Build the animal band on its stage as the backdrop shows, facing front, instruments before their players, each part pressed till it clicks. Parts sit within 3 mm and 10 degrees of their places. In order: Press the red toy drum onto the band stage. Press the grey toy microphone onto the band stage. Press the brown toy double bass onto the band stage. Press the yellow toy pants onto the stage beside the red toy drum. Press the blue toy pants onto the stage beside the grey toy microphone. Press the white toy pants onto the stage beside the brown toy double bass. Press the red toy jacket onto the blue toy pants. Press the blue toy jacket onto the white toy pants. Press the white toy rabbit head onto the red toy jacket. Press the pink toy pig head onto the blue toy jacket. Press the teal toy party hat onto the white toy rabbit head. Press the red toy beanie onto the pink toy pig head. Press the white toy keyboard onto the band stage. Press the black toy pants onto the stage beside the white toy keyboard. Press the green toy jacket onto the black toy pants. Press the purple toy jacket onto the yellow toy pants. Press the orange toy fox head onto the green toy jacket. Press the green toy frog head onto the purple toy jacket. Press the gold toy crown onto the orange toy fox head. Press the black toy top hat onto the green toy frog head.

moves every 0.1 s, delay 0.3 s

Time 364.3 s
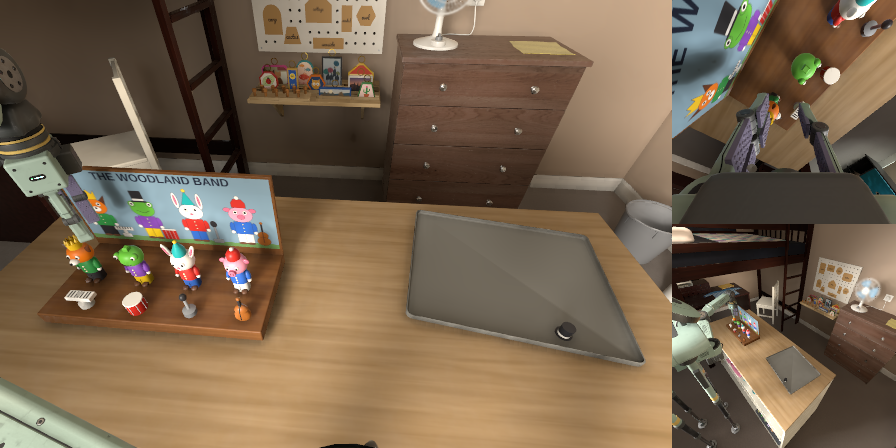C542 R391594358500600500552501415038e420552273 E505542

R568500492500516499500
R568500491499515499500e500500500
R568501492499516499500
R567504492499516498500
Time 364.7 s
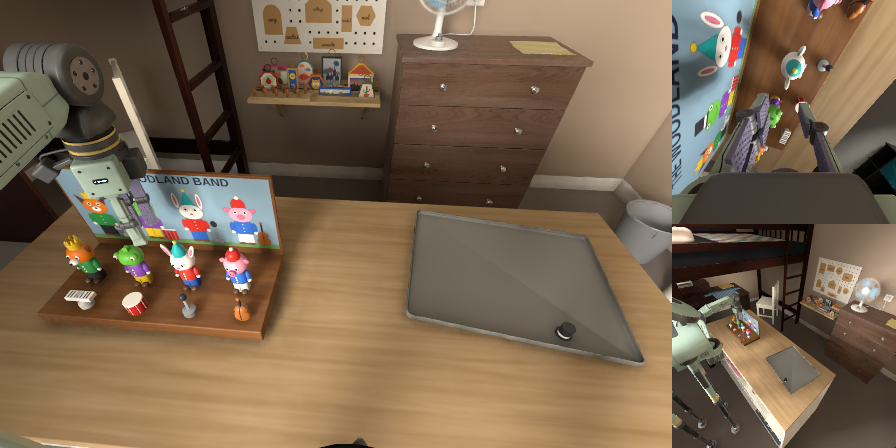C542 R421593354499600500528501404038e419549265 E505542

R569507492500516498500
R567510492500515499500
R568514492500516499500
R568519493500516499500e508504531
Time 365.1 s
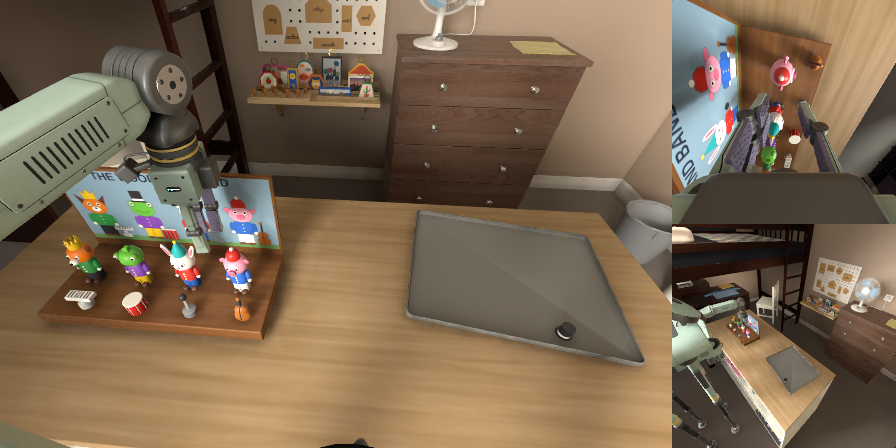C542 R450593350499600500505500400038e420548267 E505542

R569523492499516499500e510506537
R568524492499516499500e515505542
R567524492500516499500e519505544
R567524493500516499500
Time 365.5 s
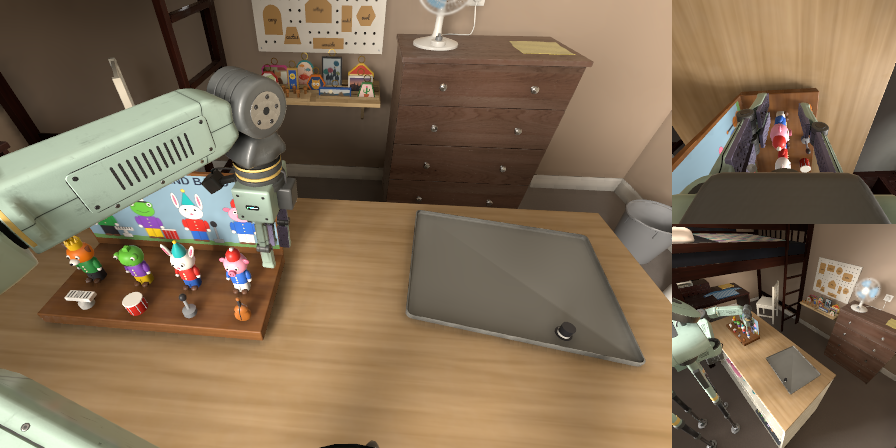C542 R479599347499600501482500402038e423547276 E505542

R569523492500516499500
R566521492500515499500
R566519492500515499500
R568517492500516499500e548507548
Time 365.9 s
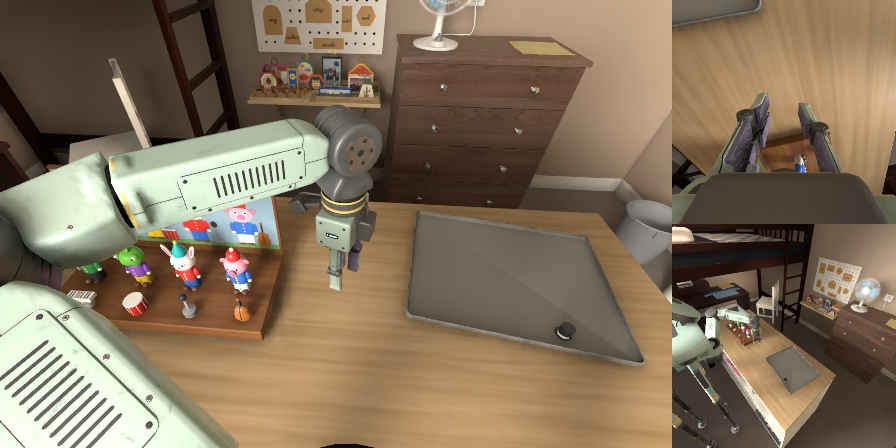C542 R508610343499600500459499409038e431549296 E505542

R566514493501516499500e551508543
R568512492500516499500
R568509492500515499500
R567506493500515499500
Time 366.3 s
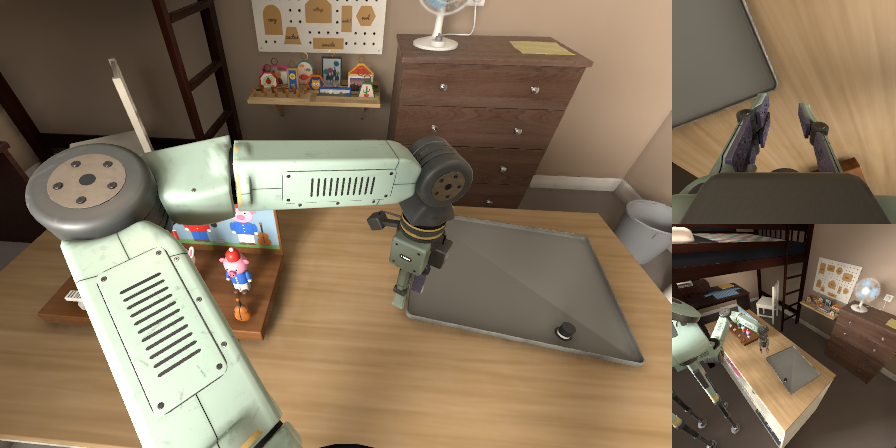C542 R536618339499600500439499420038e449550316 E505542

R568502493501516499500
R569500492501516499500
R568498492500516499500e565509512
R564499493500516499500
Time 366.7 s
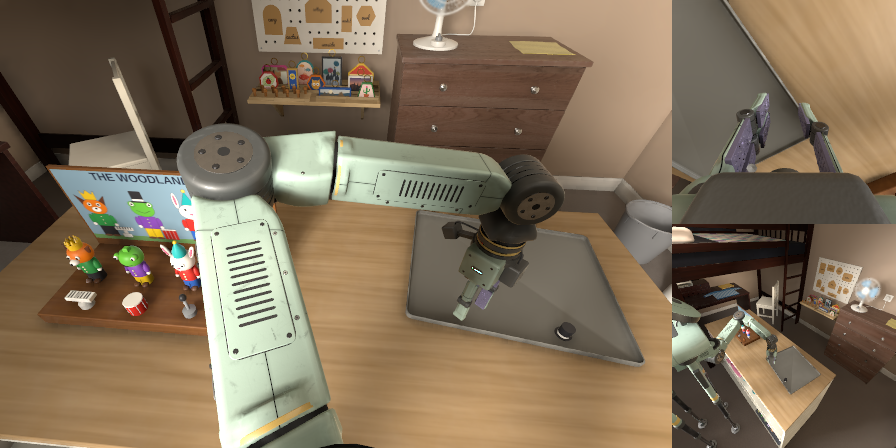C542 R564622336499600499423499436038e475552331 E505542

R558502494500515499500
R547504495501514499500
R531505497501510499500
R516504500501506499500
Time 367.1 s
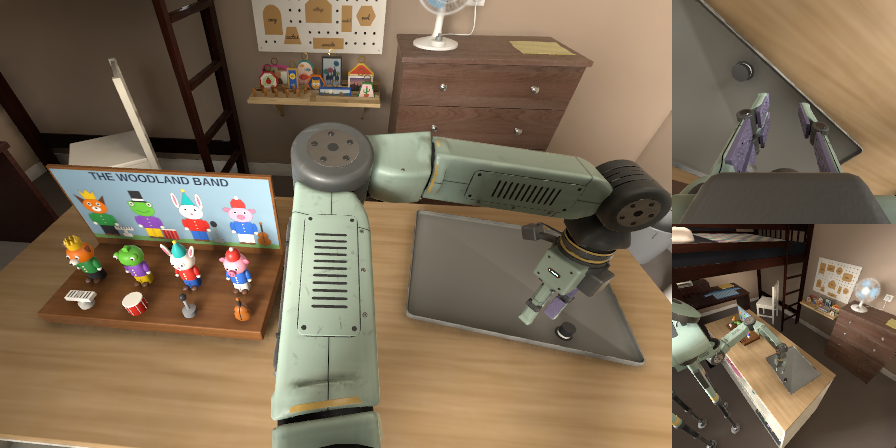C542 R590622332499600499411499454038e503555336 E505542

R507502501
R502501501
hold
hold
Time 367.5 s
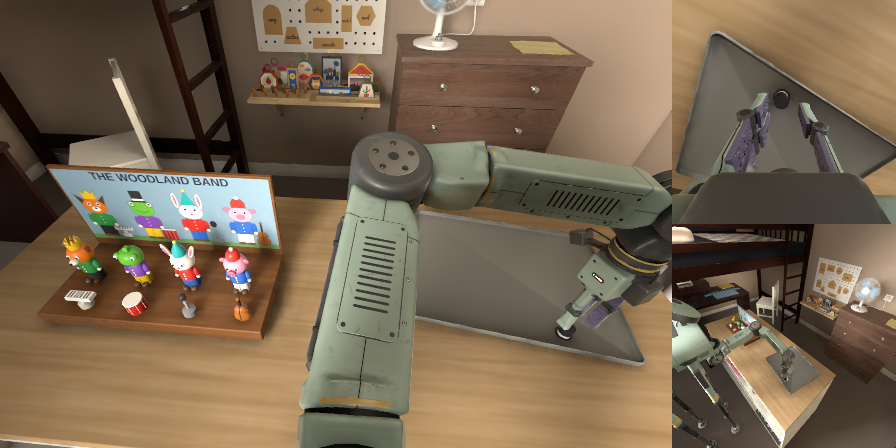C542 R607624330499600500404499471038e518557336 E505542

R500508500
R499516500
R499519501
R499516501500500500478
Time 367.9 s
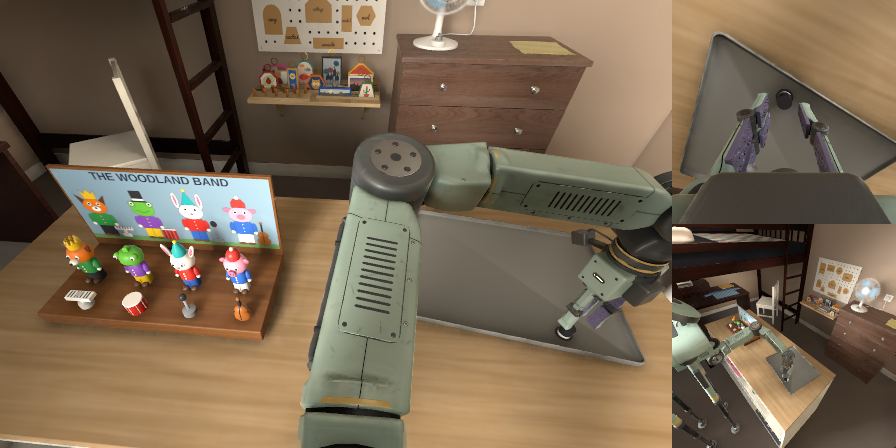C542 R608624330500600500404500472038e518558336 E505542

R500510500
R500505500
R500502500
hold
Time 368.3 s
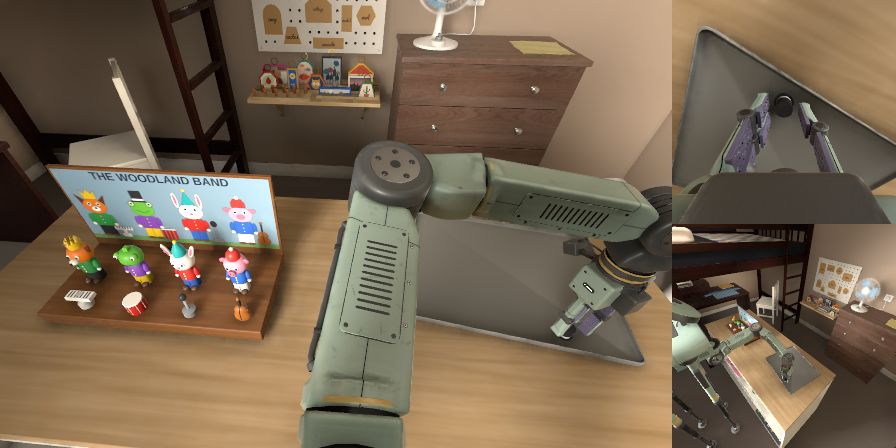C542 R608631331500600500404500472038e518561336 E505542

hold
R500500500
R500499500
R500496500
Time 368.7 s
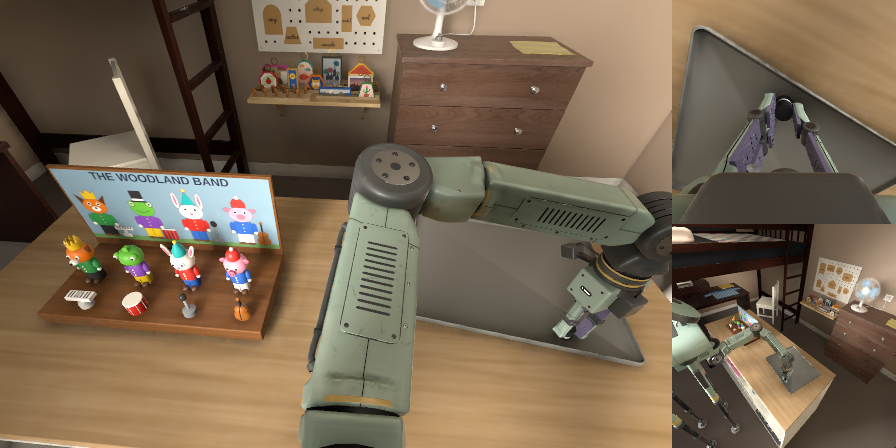C542 R608632331500600500404500472021e518561337 E505542

R500489500
R500482500
R500478500
R500479500
R500487500
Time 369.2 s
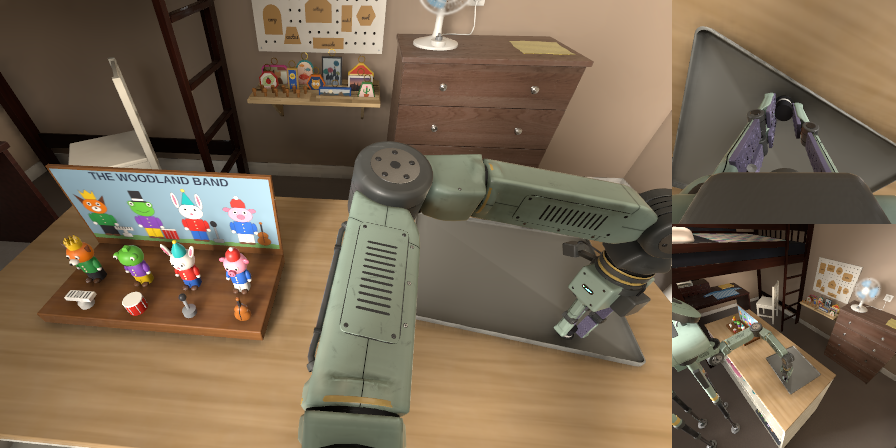C542 R608630330500600500404500472021e518560336 E505542

hold
hold
hold
R493498501
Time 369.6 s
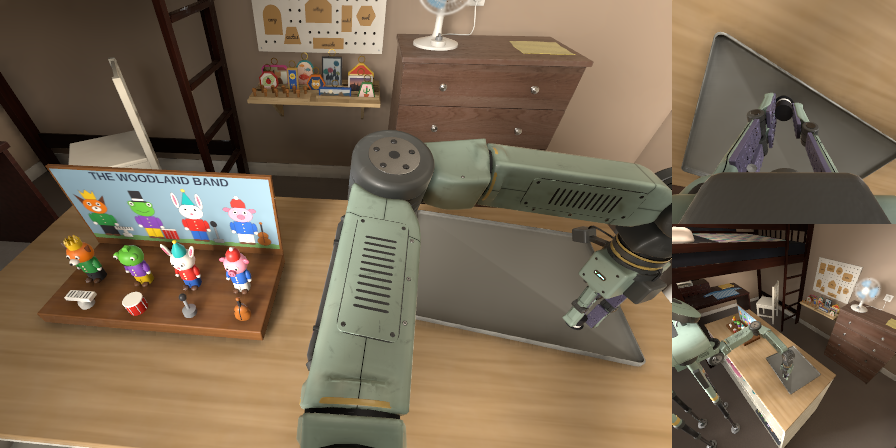C542 R608622331500600500404500472021e517557336 E505542

R484495502500499500500
R469493504499498500500
R455492506499498500500e455496502
R444492507500497500500e444496499
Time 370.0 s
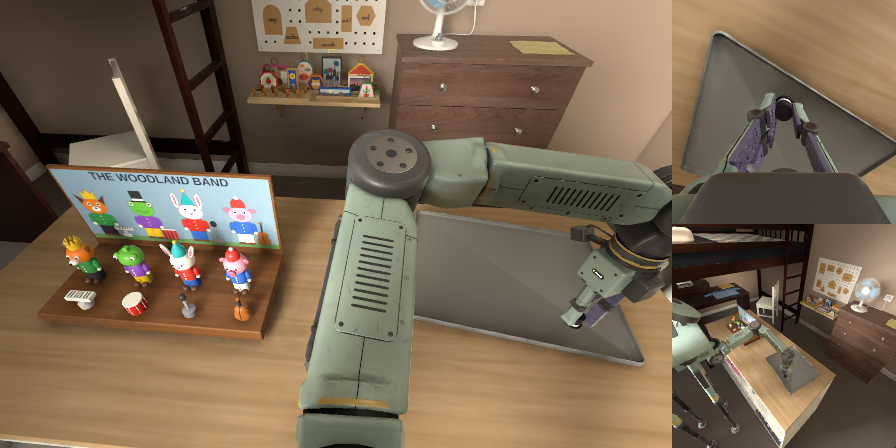C542 R606622331500600500404500471021e516556336 E505542

R436493508500497501500
R433493509499497501500
R434492509499498501500
R433491509499497501500
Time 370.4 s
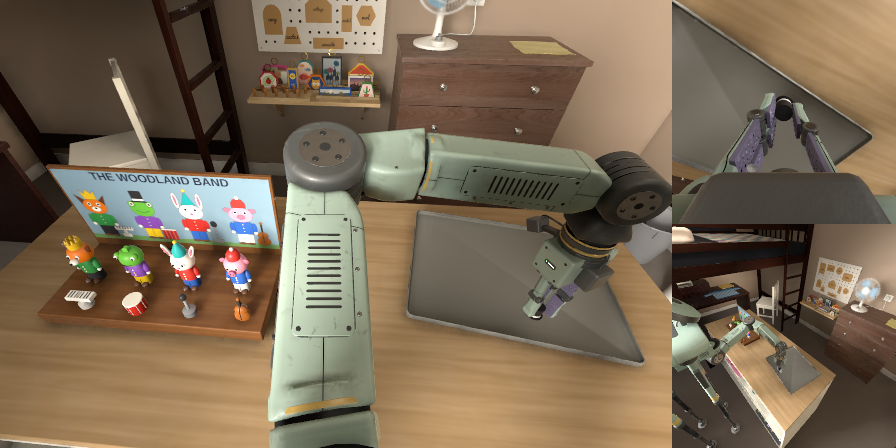C542 R585618333501600501405501468021e498554336 E505542

R432490508500497501500e437501474
R434489508500497501500
R433488509
R434486509499498501500
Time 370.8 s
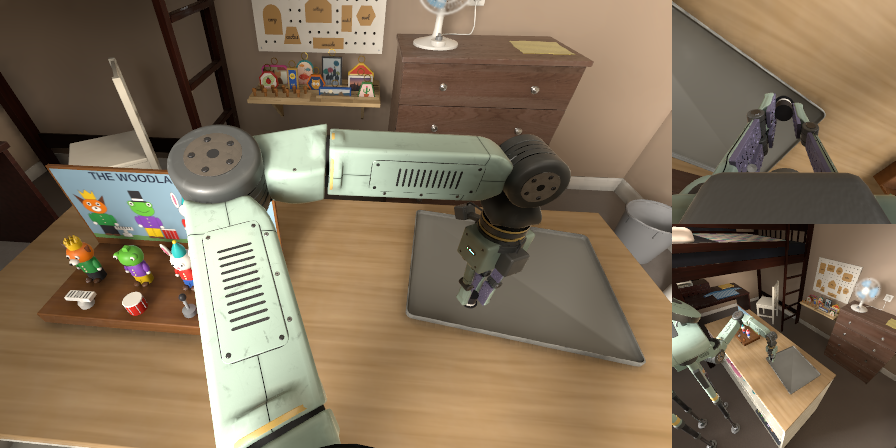C542 R557615337501600500407501464021e470552329 E505542

R432484509499497501500
R434482509500497501500
R434481509500497501500e463506457
R434480509500497501500
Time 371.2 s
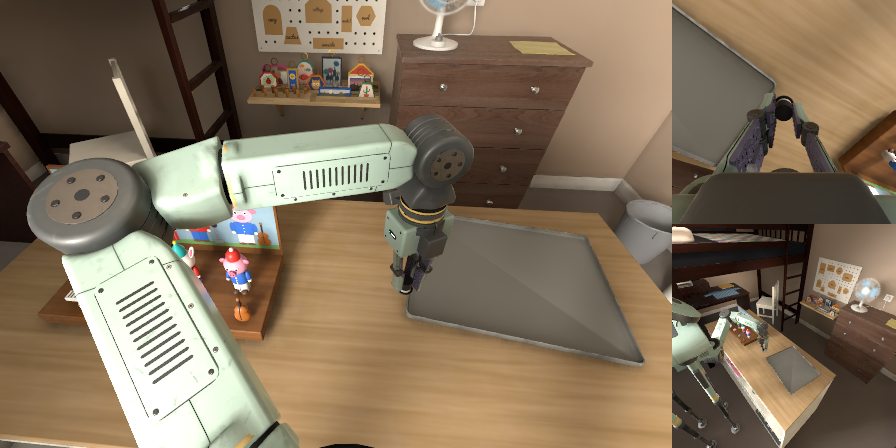C542 R532610340500600500408501461021e445553314 E505542

R432480509499497500500
R433481509499497501500e481490457
R433481510500497501500e486485458
R435483509500498501500
